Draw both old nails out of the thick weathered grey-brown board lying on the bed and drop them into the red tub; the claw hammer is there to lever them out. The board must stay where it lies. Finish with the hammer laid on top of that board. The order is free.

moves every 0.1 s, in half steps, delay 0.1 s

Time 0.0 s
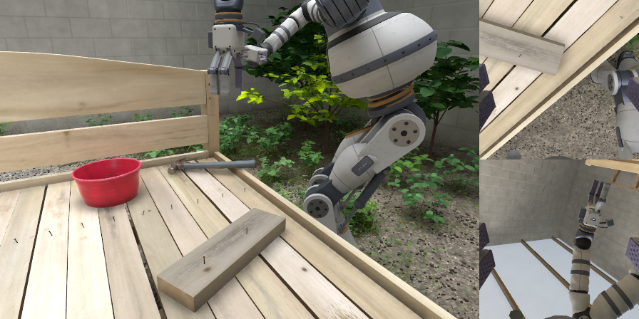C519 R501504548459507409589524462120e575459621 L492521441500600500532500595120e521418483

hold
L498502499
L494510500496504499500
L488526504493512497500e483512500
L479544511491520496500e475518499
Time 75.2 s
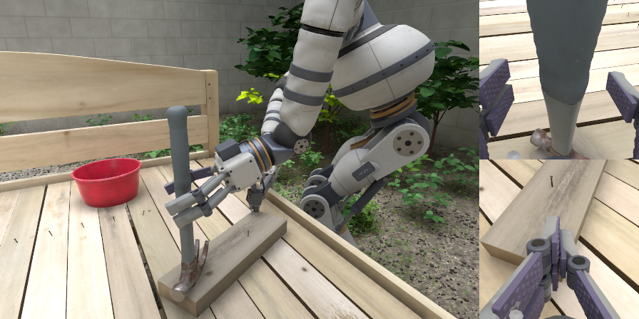C519 R507593435477546414403500525000e541532539 L470558367410539479478500597090e535470378

L507540503501534492500
L506542502501536492500
L504544501501534492500
L503540499499530491500
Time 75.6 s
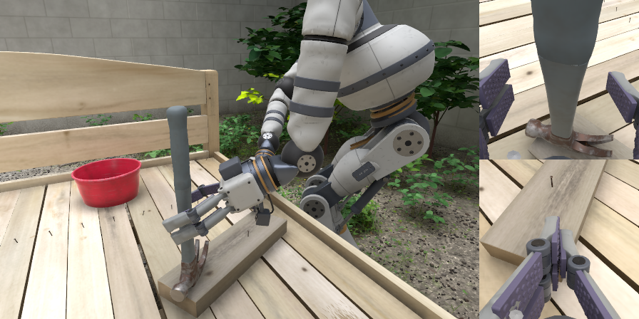C519 R507593435477546414403500525000e541532539 L472566368411545503503500600090e534476377

L503534499498528493500
L503528499500522496500
L503522499500516496500
L502514501501510498500
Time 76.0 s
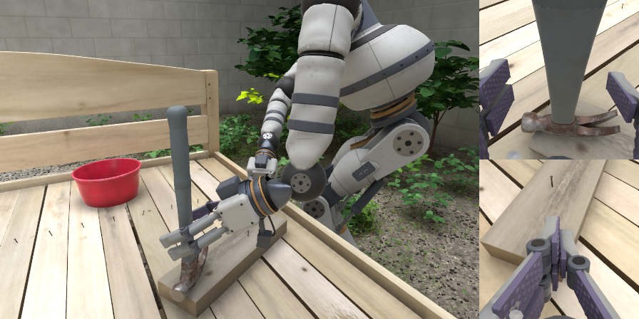C519 R507593435477546414403500525000e541532539 L473573368414548520522499598090e532482378

hold
L498504499
hold
L498502499
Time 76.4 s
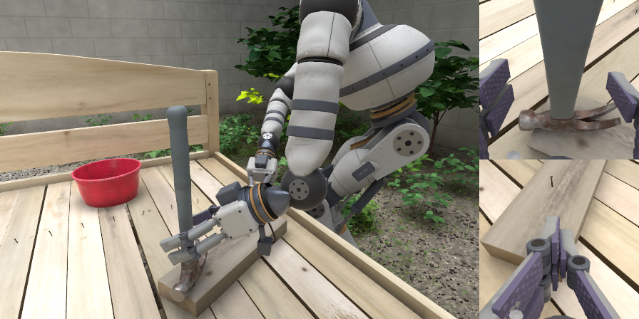C519 R507593435477546414403500525000e541532539 L473574368415548522525499597090e532484378

L500502500498500499460
L499502502498500499460
L499502504500500500460
hold
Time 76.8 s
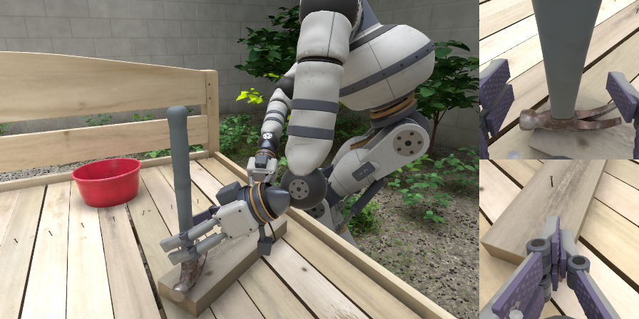C519 R507593435477546414403500525000e541532539 L473574368415549522525500597086e532483378

L500502500500500500460
L500502500501500498460
L498502499501500498462
hold
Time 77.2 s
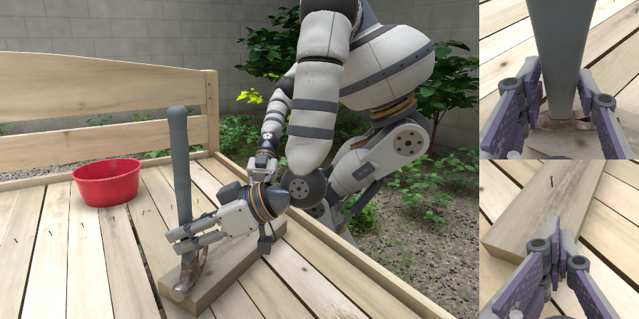C519 R507593435477546414403500525000e541532539 L473574368416549522525500597025e532483378

hold
hold
L498494499
L498486499
L498472499
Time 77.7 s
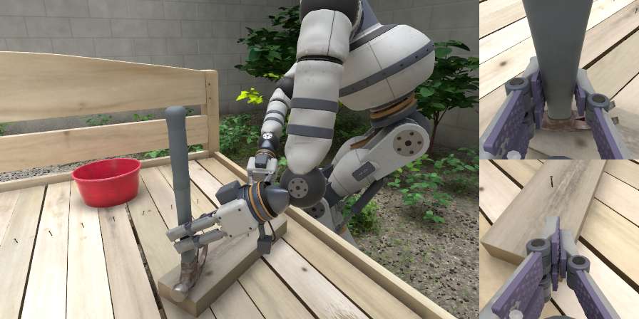C519 R507593435477546414403500525000e540532539 L473573368416549522525500597026e532482378

L500464500
L500458500
L500458500e502464501
L500462500
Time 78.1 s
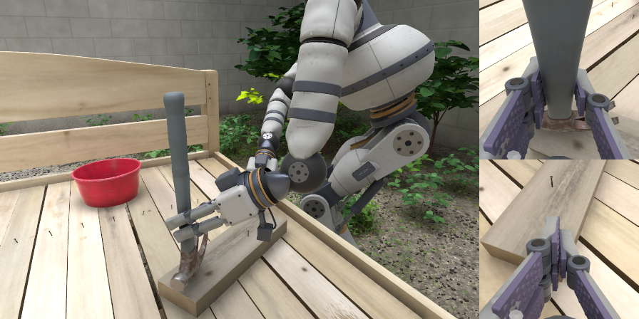C519 R507593435477546414403500525000e541532539 L473566369416549522525500597026e534474377

L500474500
L498486499
hold
hold
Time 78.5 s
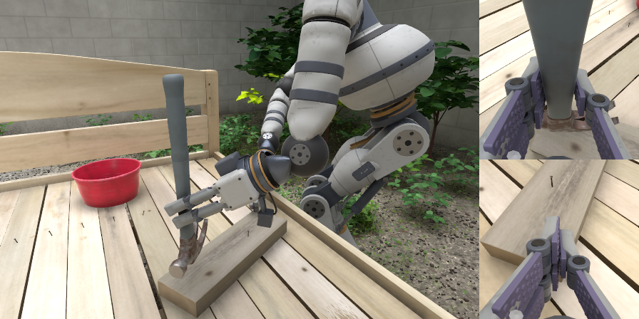C519 R507593435477546414403500525000e541532539 L473561369416549522525499597026e534470378

L501498498
hold
hold
Le510504497
Le519502494
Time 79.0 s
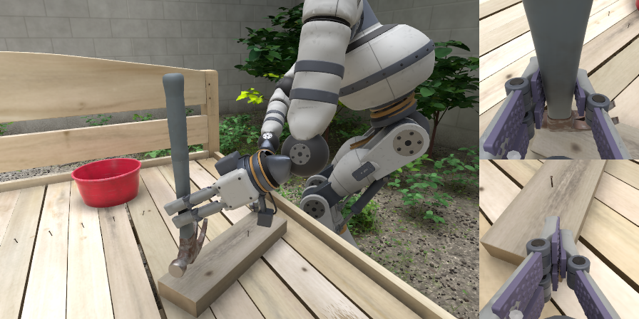C519 R507593435477546414403500525000e541532539 L473561369416549522525500597026e534470378

Le526506493
Le524506492
Le526506493
Le533508491
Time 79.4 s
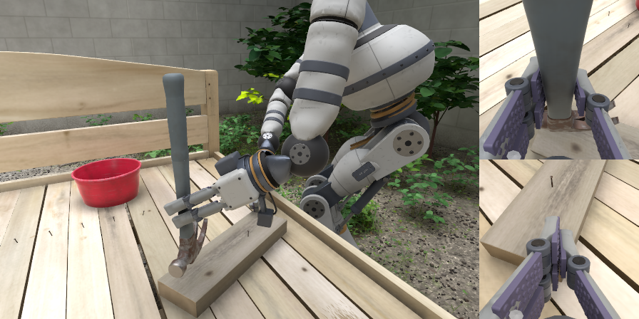C519 R507593435477546414403500525000e540532539 L473561369416549522525500597026e539471376

R499526508 L499498502501500503500e526510493
R501508509 L488486510497504501500e526500495
R500486511 L471470525494508500500
R506460517503504493500 L456450543490512503500
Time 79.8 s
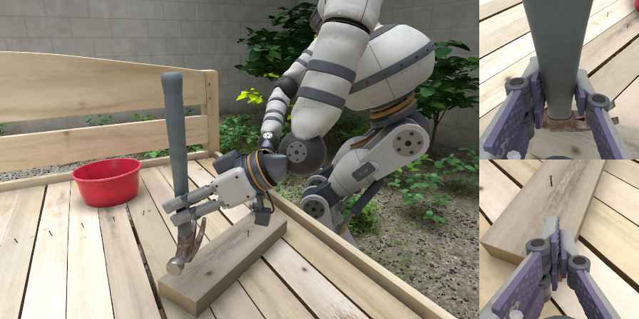C519 R507592436477548415404500526000e538530540 L470559371416550523528502596026e545470375

R513440522497508486500 L447440555490516505500
R518450530491512477500 L438446566492516505500
R521464536487514472500 L435458576492516505500
R520472538486516469500 L437474583493514506500
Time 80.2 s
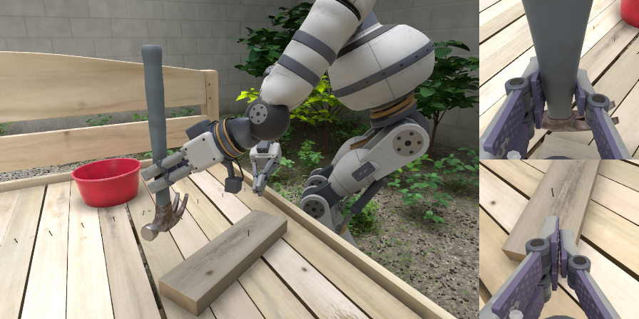C519 R510583442476547415407515534000e530522550 L458549384418551528537510592026e546467376

R523474536486516469500 L439484588495514507500
R523474536484516468500 L440488591496514505500
R522474538484516468500 L437490592494512504500
R520476538484516468500 L439490588494512504500
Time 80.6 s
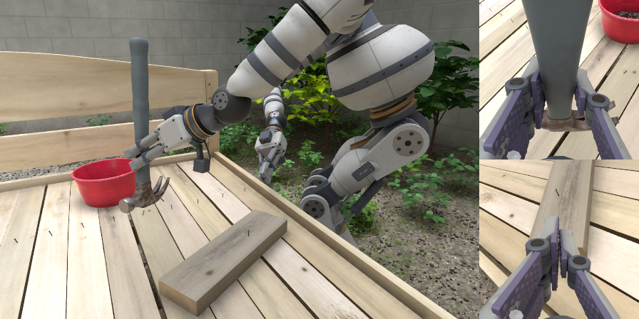C519 R515577450476544413418538542000e532523561 L445547402420550532545515588026e541473376

R521476536484516468500 L440490591496512505500
R520478533485514473500 L449490579496512505500
R515482527487510478500 L457490567496510505500
R513484522488510481500e521516534 L464492557496506505500
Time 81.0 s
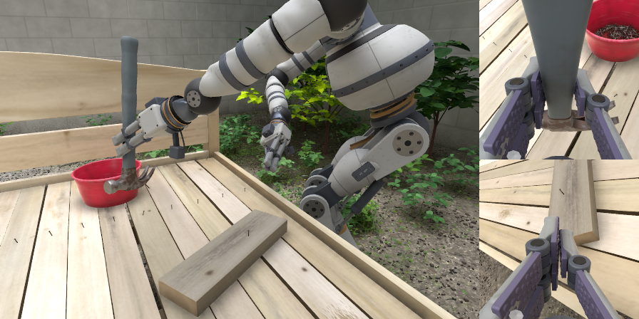C519 R519573457475540412432557545000e537526571 L434545419422549538553519583026e532480378

R512486519492508482500e518512530 L466494551496504505500
R511490517493506485500e514512525 L476498542
R507488515493506489500e512506519 L476494540495502502500
R508492514495506490500e513506518 L476498542496504500500
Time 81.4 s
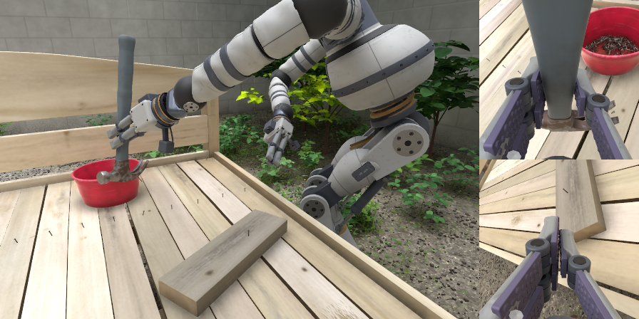C519 R521571461475538411441567545000e540527576 L428544426421548539554522581026e527482380

R508492514495506490500e513506516 L473496543497506501500
R508492514495506490500 L474492539497506501500
R510490519493508485500 L468490546496506505500e472528517
R517486528490512477500 L456492565493508506500e458538527
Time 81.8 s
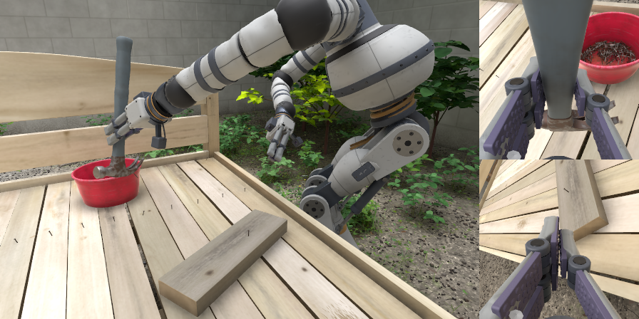C519 R522569464474537411450573546000e543528580 L423544435423548541557524579026e521488383

R521482536487516472500 L447496583492510505500
R521478540486518469500 L440492591490510509500
R521478540486518469500 L442498591489510513500e434526556
R522478538485516471500 L444500592489508513500e431516564
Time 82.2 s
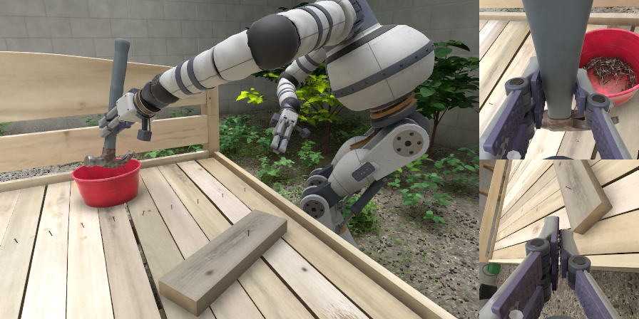C519 R527564472471535411472586543000e552530589 L411545453423547543561533572026e509496393

R522480538483516470500 L446498593487508512500e433510569
R524480539484516468500 L447500593485508511500e437508575
R522480538485516471500 L452500587484508515500e446512574
R518482532486514475500 L464504578480506518500
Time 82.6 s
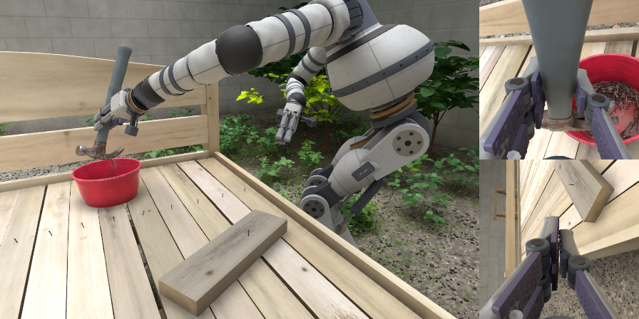C519 R531560480468533411497593536000e562530597 L400546472422545543561545565026e496498408

R515484527489510479500 L484510565476506523500
R511488521491508484500 L504512546475504527500
R508492514493506489500 L517516530475502527500
L522516527475502527500
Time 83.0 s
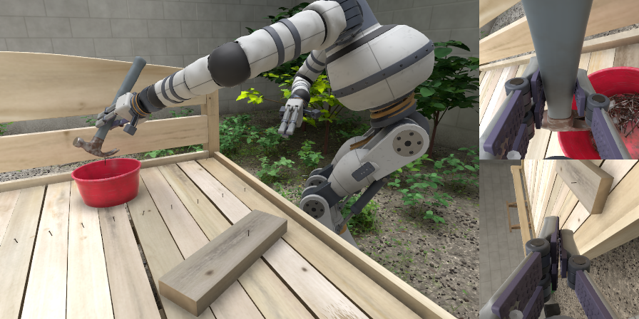C519 R534557485466531411511595529000e569530601 L399549482415537537553566553026e494507416

R502500501 L522516527475500527500
R500502500500500500500 L522516527473500526500
R500500500 L521518525471500525500e510538525
L519520524471500525500
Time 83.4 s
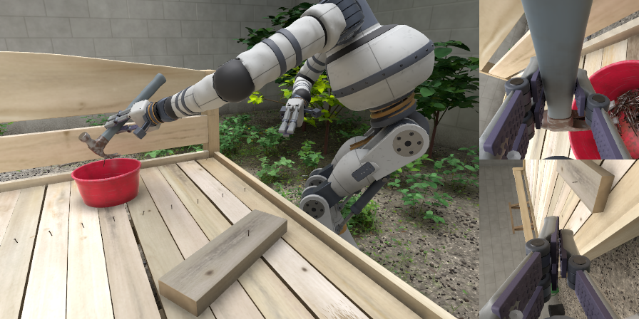C519 R534557485466531411511595529000e569530601 L403553488409527531538585538026e496515421

L517524522473500526500
L516526519473502526500
L516530515473502526500
L514530514473502526500
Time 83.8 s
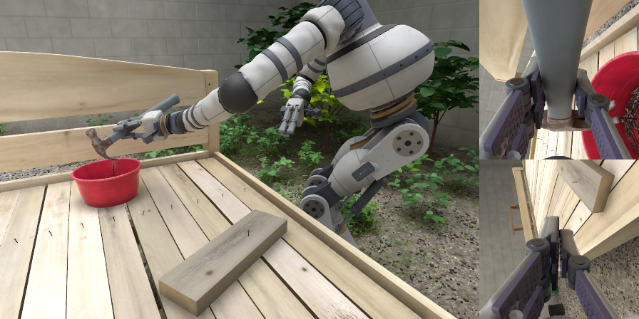C519 R534557485466531411511595529000e569529601 L406558492405514527520596520026e498522427

L514530514471500525500
L512528513471498525500
L512528513474498524500
L511524511477498521500
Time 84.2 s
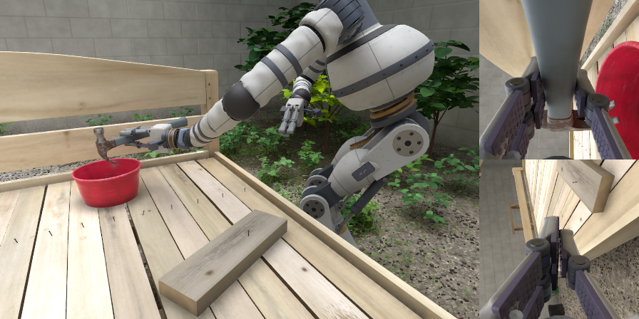C519 R534557485466531411511595529000e569529601 L409565495403501526501600500026e500527436

L509518510481498516500
L508516507484498513500
L506510507489498511500
hold
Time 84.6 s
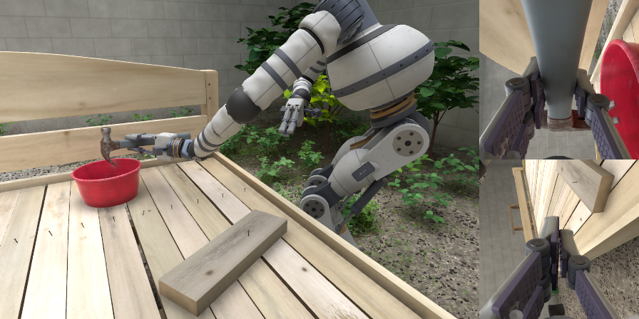C519 R534557485466531411511595529000e569529601 L411569496403493525490599489026e501530443

L502498501497500501500
hold
hold
R502500501500500500540e495510502 L513484482503498497500e497502452
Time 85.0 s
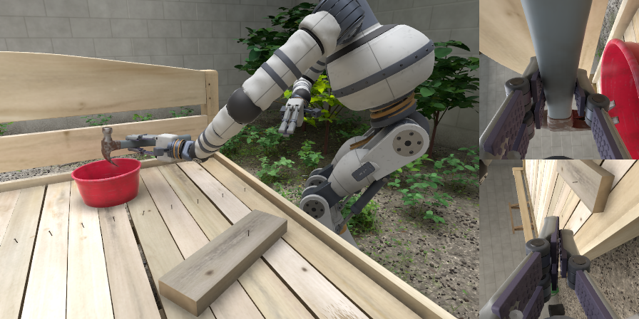C519 R534557485466531411511595529000e569529601 L411569496403494525491599488026e501530443

R502500501500500500540 L527468463509496493500
R501500498500500500540 L541450443512496490500
R501498498500500500540 L544440433514496490500
R500500500500500500540 L552450424516494491500
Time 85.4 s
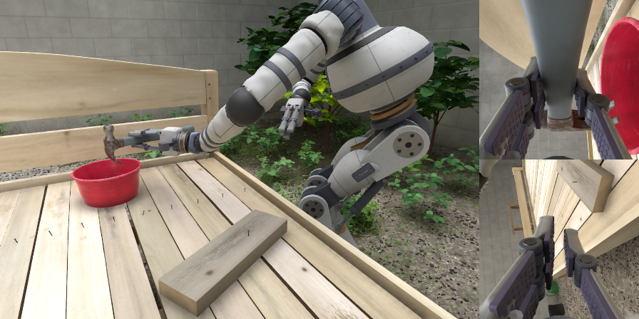C519 R534557485466531411511595529032e568531602 L419561486402502521501600497026e502526422

R502500501500500500534 L558462419516492491500e532472410
L563478417516492491500
L564488415515494493500
L564494415515494493500
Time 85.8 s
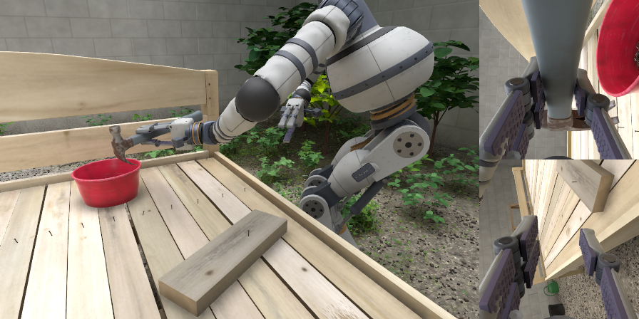C519 R534557485466531411512595529049e569531602 L432556469402508516510599509026e509519404

L566494416515492493500
L566494416514490492500
L566494416514490492500e545454444
L564496415515492493500e545450449
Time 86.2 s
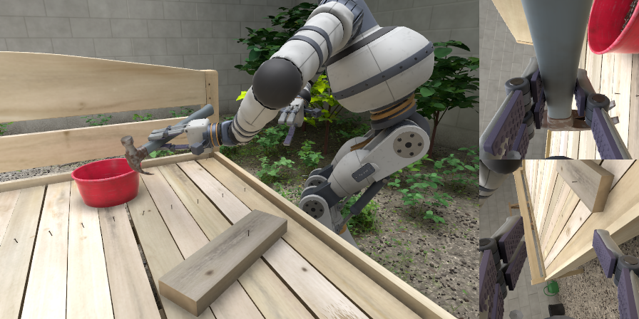C519 R534557485466531411511595529066e569531602 L446555451402515511517596522026e518509390

L564494415515492493500
L567494414514490492500
L567494414514488492500
L566496416513490494500
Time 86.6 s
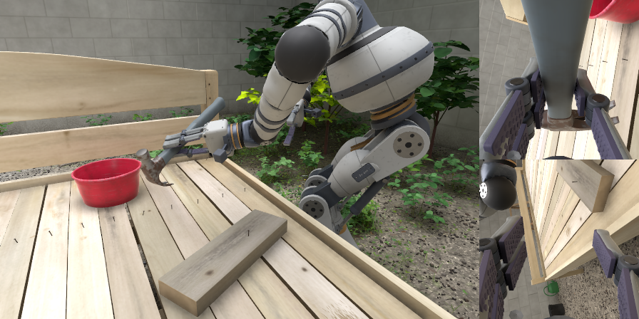C519 R534557485466531411511595529066e569531602 L460555433402521507522591534026e526496381

L567496414514488492500
L571500416514488492500
L573508421513488494500
L575524432510490495500
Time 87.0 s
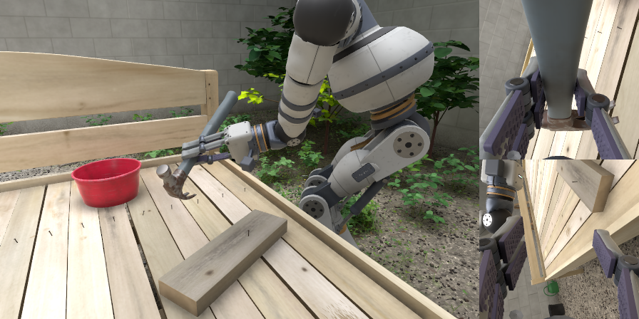C519 R534557485466531411511595529066e569531602 L474555416404526503525585546026e531483378

L580538441510490495500
L584546448510490495500
L582548452510490495500
L573548459508490495500
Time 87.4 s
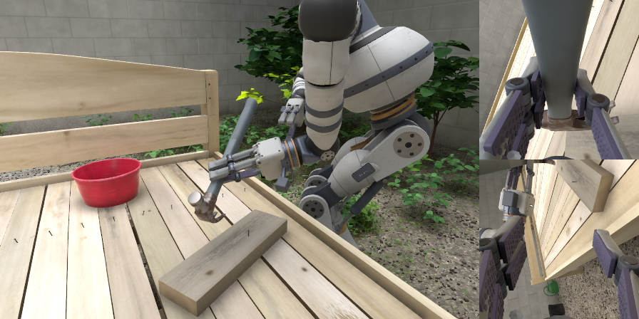C519 R534557485466531411512595529066e569531602 L491564405404530500525580555026e532487378

L561546470506492496500
L543544488503496497500
L526540504501498498500
L512524507
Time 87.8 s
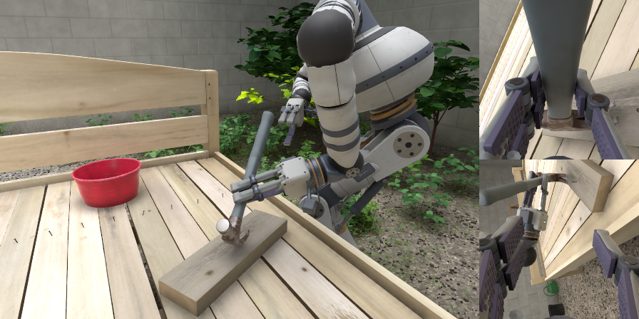C519 R534557485466531411512595529066e569531602 L500573402405531498524577558026e532496379

L506510502
hold
hold
L502496501
L503498508
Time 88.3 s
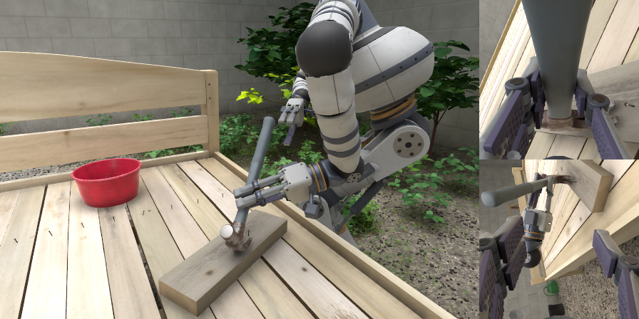C519 R534557485466531411511595529066e569531602 L500575402405532498525577558026e532497379

L506500519e506510500
L508502529
L511502532
L513500535
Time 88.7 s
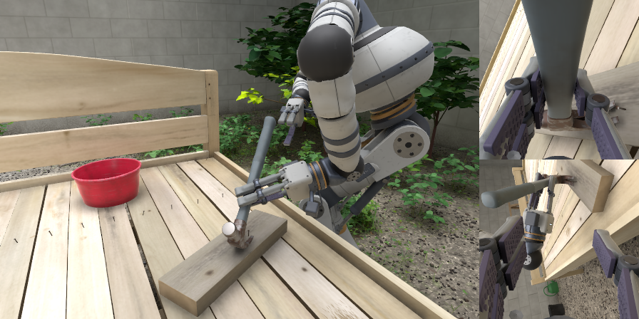C519 R534557485466531411512595529066e569531602 L502575406405532497525578558026e533501380

L514500537
L513498535
L512498530
L510498523497500501500
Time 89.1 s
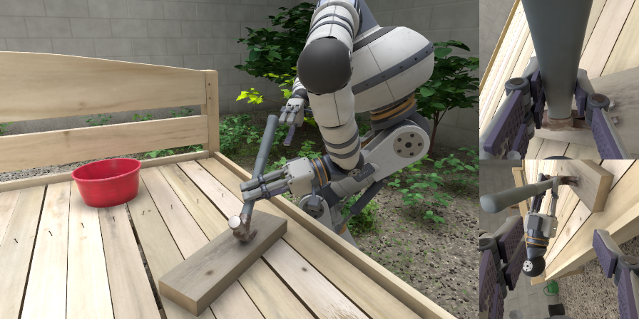C519 R534557485466531411512595529066e569531602 L505576413405532497525577558026e533505381

L506500517
L505500515490500505500
L507502515482500508500
L508506518475500510500
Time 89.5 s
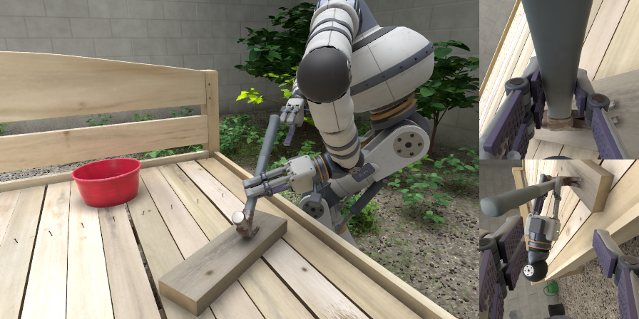C519 R534557485466531411511595529066e569531602 L506576417405530495523581554026e534511383

L507506520475500510500
L506506517476500508500
L506504513480500507500e511530515
L503502508485502505500e511520511
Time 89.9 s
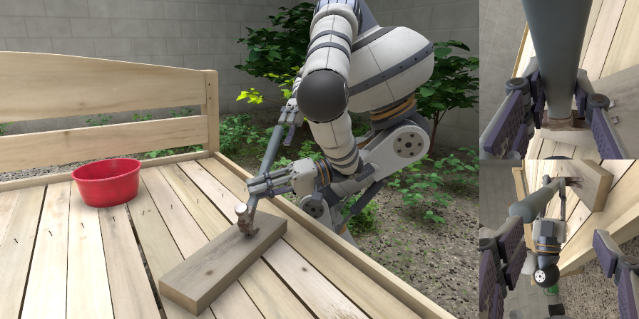C519 R534557485466531411512595529066e569531602 L507578421403522490517590540026e535519387

L502502505490502503500
hold
hold
R493492489503500499500
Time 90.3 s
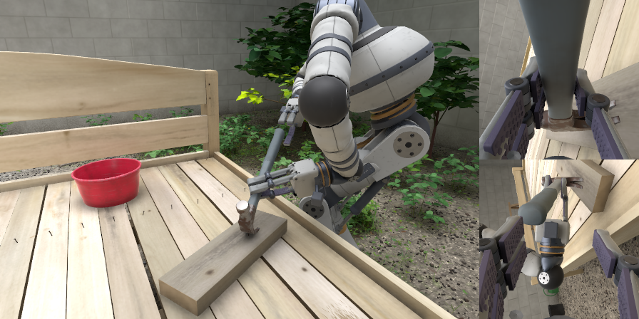C519 R534557485466531411511595529066e569531602 L508578421403521490516591537026e535519387

R488484476507500498500
R481476465512500496500
R480476458515498495500
R480486452512498496500
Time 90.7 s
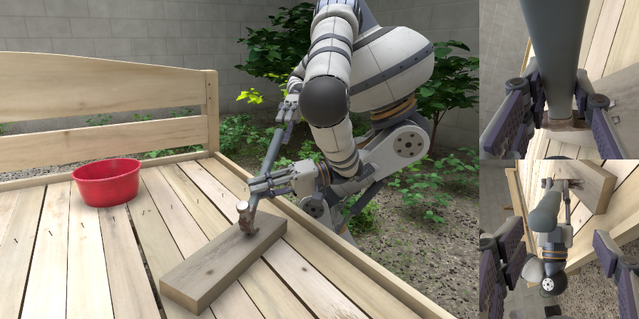C519 R531553478467538414514592536066e556529595 L508578421403521490516591537026e535519387

R481502450
R481514450503500499500
R481520450
R482520457e489520455
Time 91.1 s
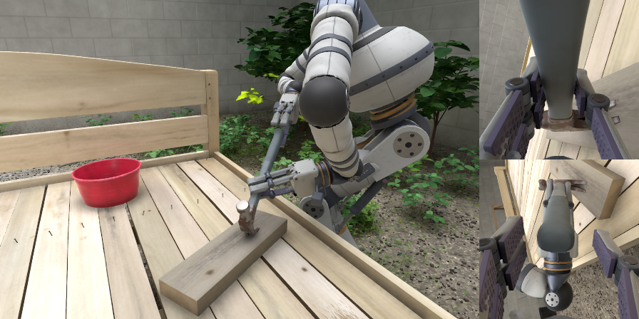C519 R526555468468541415515591539066e547531584 L508578421403521490516592537026e535519387

R484518462
R488514470
R492510476
R496506488
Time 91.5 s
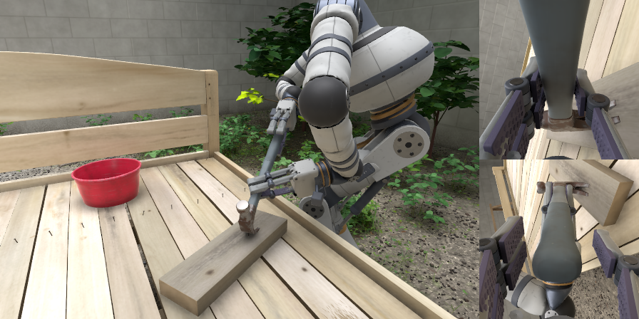C519 R524558461468541415515591539066e546534577 L508578421403521490516592537026e535519387

hold
R500500500
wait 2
R500500500500500500460
R500500500500500500460
R500500500500500500460
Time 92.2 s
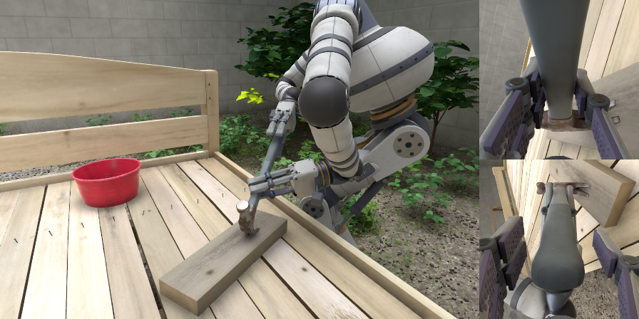C519 R523559460468541415515591539066e546534577 L508578421403520490515592537026e535519387

hold
R500500500500500500460
R500500500500500500468
R500500500
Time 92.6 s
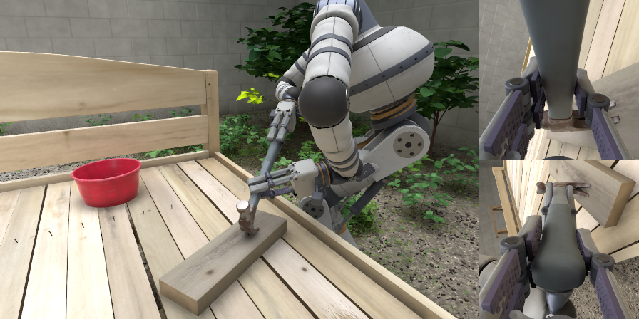C519 R523559460468541415515591539032e546534577 L508578421403520490515592537026e535519387

hold
hold
hold
hold
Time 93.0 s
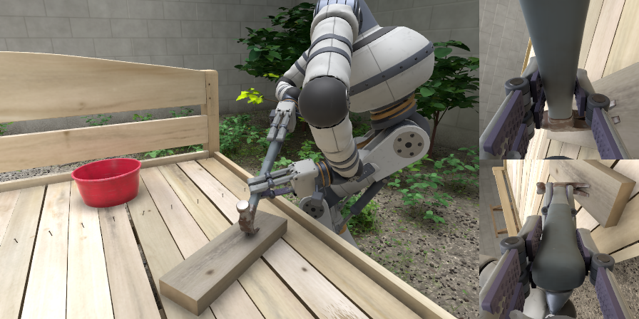C519 R523559460468541415515591539032e546534577 L508578421403520490515592537026e535519387

hold
R500502500 L498502499498500499528
R499502502 L499502497501500498500
R501504503
hold
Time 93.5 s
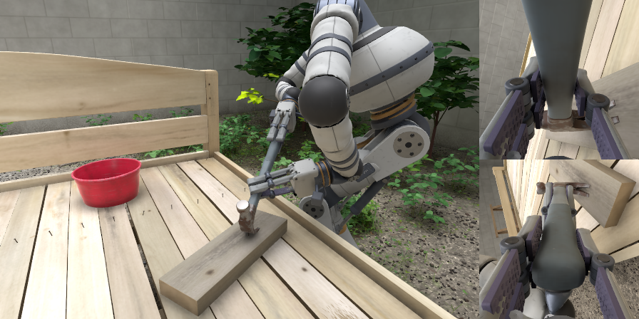C519 R523559460468541415515591538032e546534577 L508578421403521490516591538026e535519387

L503502499
L508500501500500500500
L523496502e516504497
L535492503e527504495
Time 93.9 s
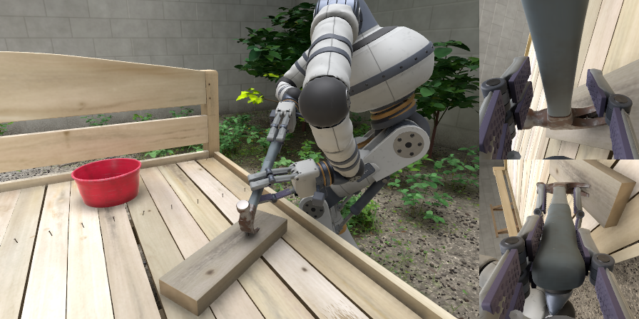C519 R524559460468541415515591538032e546534577 L510578421403521490516591537054e537520387

L548488499e533502493
R499504502 L548486497e532502495
L533490498e521500495
L511496498
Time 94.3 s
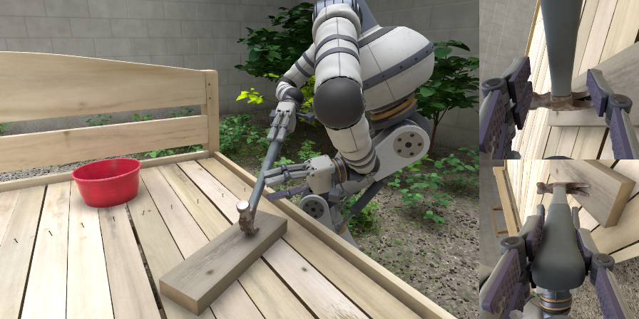C519 R524559460468541415514591538032e546534577 L519575421403521490516591537054e543520386

hold
hold
hold
hold
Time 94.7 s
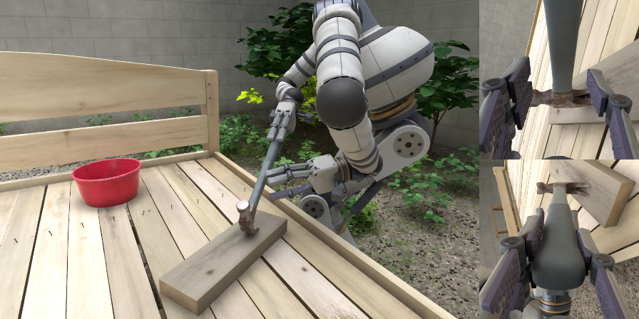C519 R523559460468541415514591538032e546534577 L519575421403521490516591537054e543520386

L501500503
hold
hold
hold
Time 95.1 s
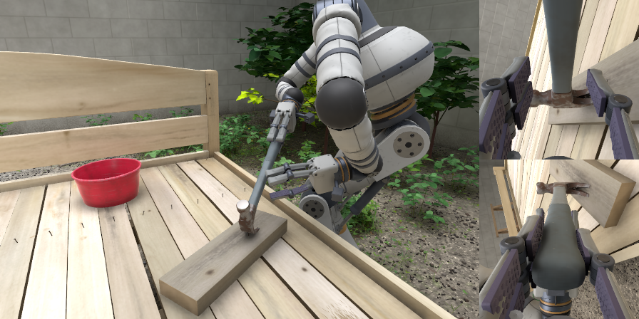C519 R523559460468541414514591538032e546534577 L519575421403521490516591537054e543520386

hold
hold
L500496477498500493460e499474485
L499492452496502483460e491440469
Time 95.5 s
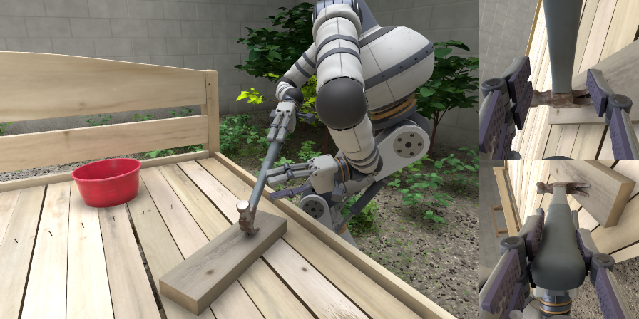C519 R523559460468541414514591538032e546534577 L519575420403523490517591537054e543518385

L499488429495504474460e479410460
L497486418495506468500
L495486411493506467460
L492490409493506467468
